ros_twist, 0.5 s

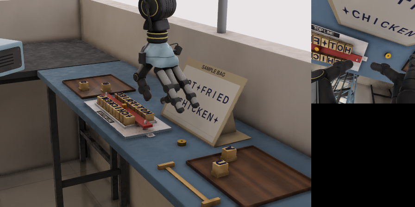R 411 -399 103, -1 0 -100, -29 -96 0, 45, tips 0 -39 163, 30 124 157, 0 29 160, -30 124 157. Camera -701 -1039 535, 82 47 -33, 50 -87 0

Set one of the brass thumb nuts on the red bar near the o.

twist: {linear: {x: -0.038, y: -0.094, z: -0.023}, angular: {x: -0.01, y: 0.00, z: -1.35}}
gripper: {position: 0.041}
thumb: {thumb_x: 0.000, thumb_y: 0.001, thumb_z: 0.000}
index: {index_x: 0.000, index_y: 0.003, index_z: -0.001}
middle: {middle_x: 0.000, middle_y: 0.001, middle_z: 0.000}
ring: {ring_x: 0.000, ring_y: 0.001, ring_z: -0.002}
